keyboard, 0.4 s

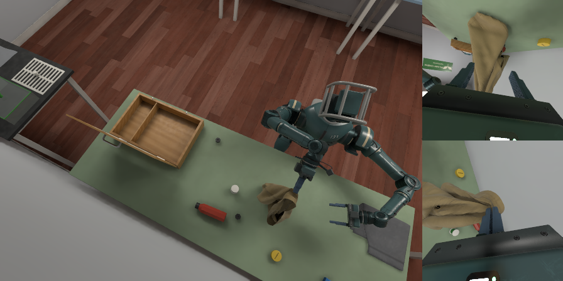R 357 974 191, -36 57 -74, -24 -82 -51, 2. L 625 1238 119, -91 37 18, -19 0 -98, 78. Base. Camera 2235, -1 91 40, 100 1 0

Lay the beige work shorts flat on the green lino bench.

R> x2 L> a43 r4 s7 i1 e1 j3 x3
